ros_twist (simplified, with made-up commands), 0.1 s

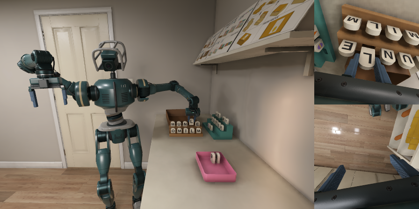R 372 -303 1187, 0 0 -100, 0 100 0, 110. L 165 598 918, -39 16 -91, -37 -93 -1, 35. Base. Camera 1163 -30 1315, -93 30 -21, 32 95 -2

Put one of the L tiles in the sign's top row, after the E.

right_twist: {linear: {x: 0.000, y: 0.000, z: 0.000}, angular: {x: 0.00, y: 0.00, z: 0.00}}
right_gripper: {position: 0.110}
left_twist: {linear: {x: -0.031, y: 0.016, z: 0.132}, angular: {x: 0.01, y: -0.01, z: -0.47}}
left_gripper: {position: 0.025}
cmd_vel: {linear: {x: 0.000, y: 0.000}, angular: {z: 0.00}}
